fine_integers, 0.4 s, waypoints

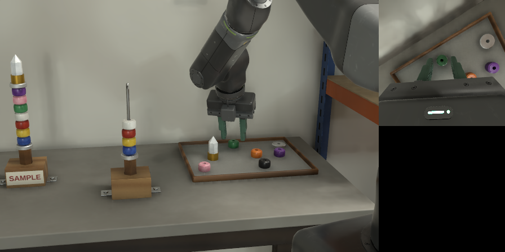R 785 -114 43, 29 -24 -92, -63 -77 0, 39. Camera -311 465 465, 88 -37 -31, -38 -92 0
78536,-11400,4340,27880,-9922,5497,3855

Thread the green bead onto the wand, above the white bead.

78827,-11674,2463,27885,-9921,5523,3855
